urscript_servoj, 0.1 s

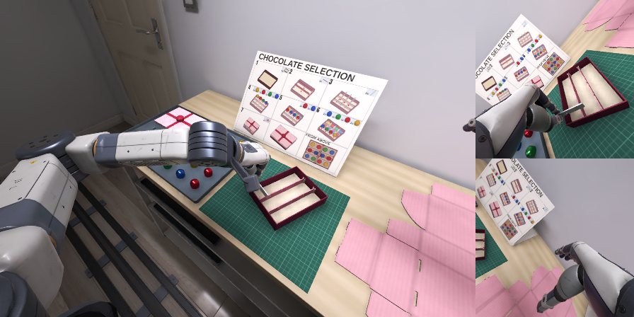R joints 112 72 -77 117 -95 91 -136, 476 -319 272, 0 0 -100, 100 0 0, 96, tips 15 -12 123, 21 106 124, 4 106 125, -13 107 122, -28 104 102. L joints 72 46 -74 129 48 -71 45, 481 69 68, 14 -1 -99, -79 60 -12, 0, tips 15 -38 125, 17 -51 126, 7 -44 68, -10 -41 60, -22 -40 55. Torso joints 569. Base. Head 15 44. Camera 129 22 482, 69 19 -70, 26 -96 0
servoj([1.9544, 1.2634, -1.3411, 2.0488, -1.6501, 1.5896, -2.3659]) # right
rq_move(0) # right
set_thumb([0.015, -0.012, 0.123]) # right
set_index([0.021, 0.106, 0.124]) # right
set_middle([0.004, 0.106, 0.125]) # right
set_ring([-0.013, 0.107, 0.122]) # right
set_little([-0.028, 0.104, 0.102]) # right
servoj([1.2593, 0.7968, -1.2923, 2.2557, 0.8444, -1.2424, 0.7937]) # left
rq_move(255) # left
set_thumb([0.015, -0.038, 0.125]) # left
set_index([0.017, -0.051, 0.126]) # left
set_middle([0.007, -0.044, 0.068]) # left
set_ring([-0.010, -0.041, 0.060]) # left
set_little([-0.022, -0.040, 0.055]) # left
set_torso([0.569])
set_base([0.000, 0.000, 0.0000])
set_head([0.2679, 0.7731])

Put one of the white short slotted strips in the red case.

servoj([1.2610, 0.6588, -1.3167, 2.2681, 0.7871, -1.3227, 0.8569]) # left
set_thumb([0.016, -0.045, 0.123]) # left
set_index([0.017, -0.046, 0.124]) # left
set_middle([0.007, -0.044, 0.069]) # left
set_ring([-0.010, -0.041, 0.061]) # left
set_little([-0.021, -0.040, 0.055]) # left
set_base([0.000, 0.000, -0.0001])
